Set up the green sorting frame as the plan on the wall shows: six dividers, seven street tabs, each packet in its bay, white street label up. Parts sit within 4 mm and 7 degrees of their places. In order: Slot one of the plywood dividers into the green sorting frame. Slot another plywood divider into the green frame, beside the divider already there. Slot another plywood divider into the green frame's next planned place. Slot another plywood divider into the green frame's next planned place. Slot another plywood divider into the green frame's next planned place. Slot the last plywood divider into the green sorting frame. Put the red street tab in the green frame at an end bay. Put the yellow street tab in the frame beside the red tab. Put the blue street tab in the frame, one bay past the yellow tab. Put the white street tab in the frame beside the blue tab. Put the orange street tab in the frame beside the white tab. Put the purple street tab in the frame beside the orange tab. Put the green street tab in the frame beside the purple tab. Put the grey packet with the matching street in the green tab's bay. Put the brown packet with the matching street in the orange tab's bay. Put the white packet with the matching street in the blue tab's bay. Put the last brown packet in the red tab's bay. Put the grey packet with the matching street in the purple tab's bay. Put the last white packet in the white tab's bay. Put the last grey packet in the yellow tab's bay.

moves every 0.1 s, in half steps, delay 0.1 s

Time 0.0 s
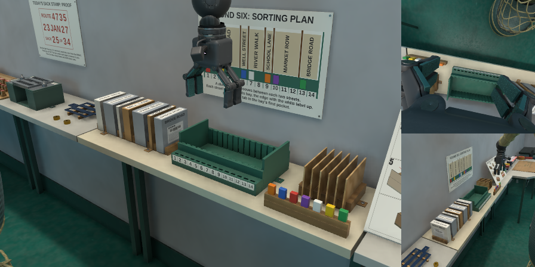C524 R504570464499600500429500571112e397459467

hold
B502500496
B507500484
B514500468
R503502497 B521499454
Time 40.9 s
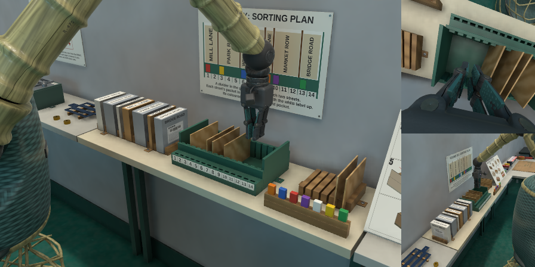C524 R541610501499600500423499563010e467480440

R584500441
R584500441
R584498441e542532461
R584498441e540534462
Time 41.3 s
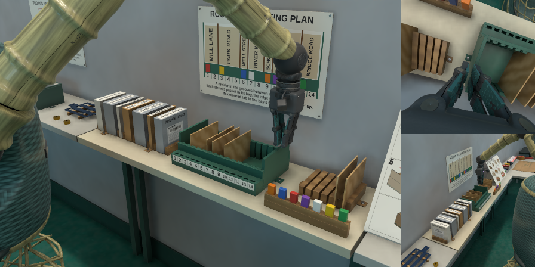C524 R560610488499600500423499563010e477487431

R584500441e538536467
R582500442e539538469
R582500442
R582500442
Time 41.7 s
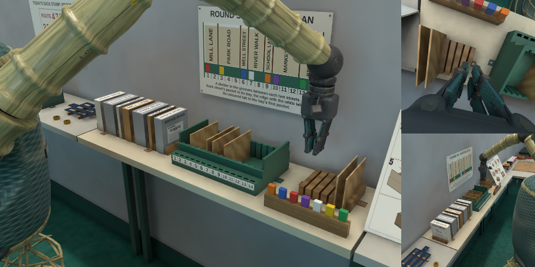C524 R578610475499600500423499563010e486496424

R574502448
R559502460
R539504473
R521506487
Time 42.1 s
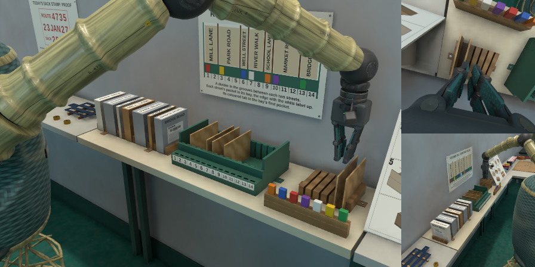C524 R591611466499600500423499563010e492504420

R508504494
hold
R500498500
hold
hold
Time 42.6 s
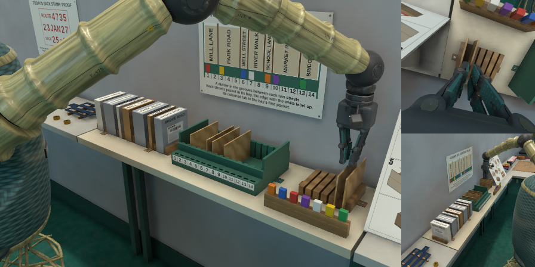C524 R593611465499600500423499563010e493505420

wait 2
R499506503
R499512503
R499520503
R498526501
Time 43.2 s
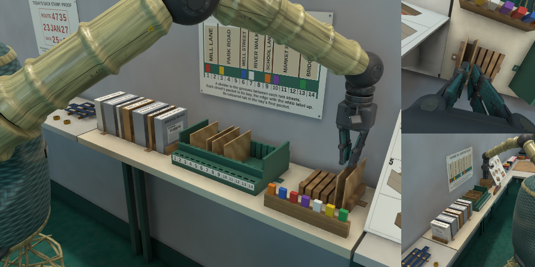C524 R593613465499600500423500563010e493506421

R500524500
R500518500
hold
hold
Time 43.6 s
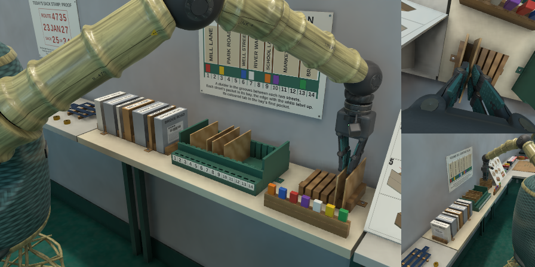C524 R593618465499600500423499563010e494508421

R498498501500500500490
hold
hold
hold
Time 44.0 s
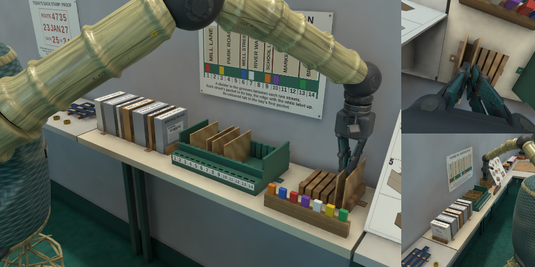C524 R593618465499600500423499563003e494508421

R500498500
R501488502
R501476502
R498452501
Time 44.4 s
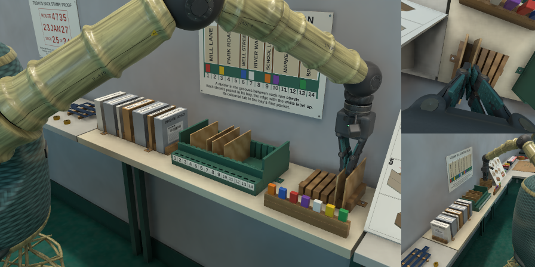C524 R593616465499600500423499563003e494507421

R496432502
R487416510
R474414520
R452428535
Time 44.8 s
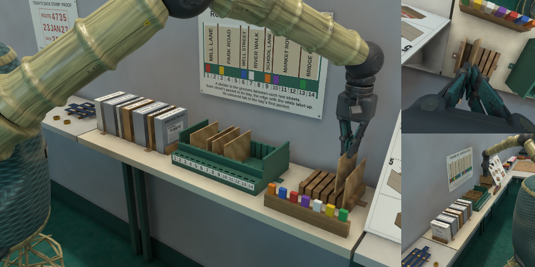C524 R591601467499600500423500563003e488498421

R434450549498500501500
R421470559496500502500
R415486561
R414494559499500503500
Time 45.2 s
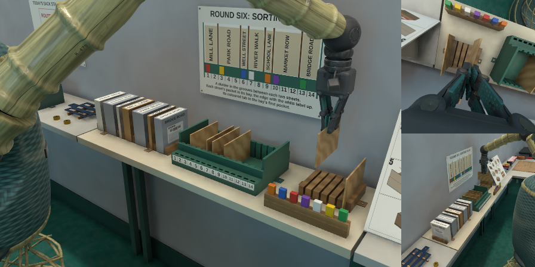C524 R576592478499600498423501563003e478486426

R414498559499500503500e462466524
R414500559497500503500
R413500562
R413500562499500503500
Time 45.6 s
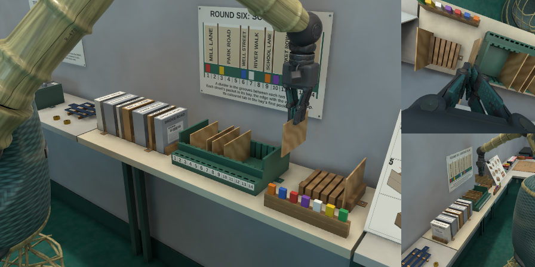C524 R557592491498600497423501563003e468479433

R415500561499500503500
R417502560499500503500
R420510557497500503500
R433524547
